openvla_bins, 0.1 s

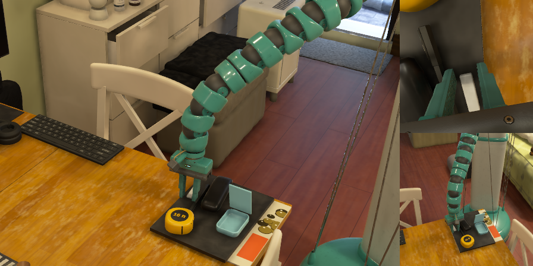R -32 175 1824, -8 88 46, -92 -25 31, 28. Camera 1167, 4 -84 -54

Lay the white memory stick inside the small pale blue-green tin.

129 126 130 129 128 127 66
